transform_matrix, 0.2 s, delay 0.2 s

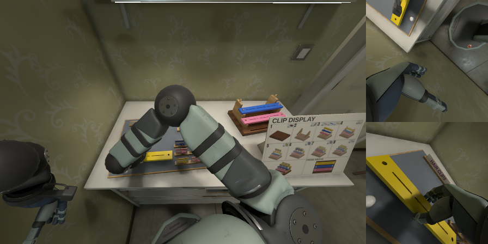R 469 19 50, 1 0 -100, 94 -34 1, 40, tips 15 12 105, 18 64 106, 3 64 106, -11 76 102. L 265 250 226, -71 44 -55, -62 0 79, 81, tips 13 10 103, 18 -89 104, 3 -90 105, -11 -90 102. Base. Head -26 47. Camera 126 -33 606, 61 -30 -73, -43 -90 0
right matrix: 0.341 0.940 0.006 0.469 0.940 -0.341 -0.002 0.019 0.000 0.006 -1.000 0.050; gripper: 0.040; thumb: 0.015 0.012 0.105; index: 0.018 0.064 0.106; middle: 0.003 0.064 0.106; ring: -0.011 0.076 0.102
left matrix: -0.347 -0.617 -0.706 0.265 -0.896 -0.003 0.443 0.250 -0.276 0.787 -0.552 0.226; gripper: 0.081; thumb: 0.013 0.010 0.103; index: 0.018 -0.089 0.104; middle: 0.003 -0.090 0.105; ring: -0.011 -0.090 0.102
base: 0.000 0.000 0.000
head: -0.449 0.821

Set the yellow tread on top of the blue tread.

right matrix: 0.342 0.940 0.005 0.469 0.940 -0.342 -0.003 0.019 -0.001 0.006 -1.000 0.069; gripper: 0.025; thumb: 0.014 0.022 0.104; index: 0.018 0.060 0.106; middle: 0.003 0.057 0.105
left matrix: -0.347 -0.618 -0.706 0.265 -0.896 -0.003 0.444 0.250 -0.276 0.786 -0.552 0.226
